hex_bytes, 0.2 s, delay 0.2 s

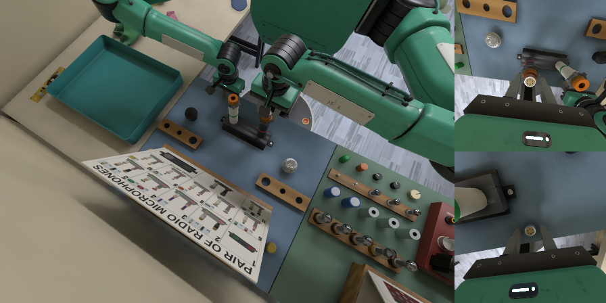R -19 711 483, -1 100 0, -84 -1 54, 42. L 100 543 316, -1 100 -1, -84 0 54, 39. Base. Camera 745, -4 94 33, 100 4 0

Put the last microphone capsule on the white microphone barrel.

8037FC81A7F1812800FB08008057C4800800800A46800800800
